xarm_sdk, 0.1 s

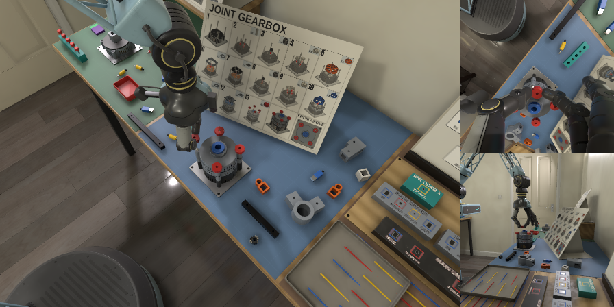R 612 -202 145, 0 0 -100, 90 44 0, 17, tips 0 -22 175, 30 94 176, 0 19 177, -30 94 176. Camera 333 -525 746, 41 31 -86, 58 -81 -2
arm.set_servo_cartesian([611.7, -202.1, 145.3, -179.8, 0.1, 116.3])
arm.set_gripper_position(96)
arm.move_thumb(0.0, -21.6, 175.2)
arm.move_index(30.3, 94.4, 176.1)
arm.move_middle(0.0, 18.9, 177.2)
arm.move_ring(-30.3, 94.0, 175.9)

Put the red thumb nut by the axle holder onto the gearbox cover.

arm.set_servo_cartesian([606.1, -211.2, 136.9, -179.8, 0.2, 121.9])
arm.set_gripper_position(14)
arm.move_thumb(0.0, -13.8, 172.6)
arm.move_index(30.3, 94.7, 175.7)
arm.move_middle(0.0, 6.2, 172.8)
arm.move_ring(-30.3, 94.1, 175.9)
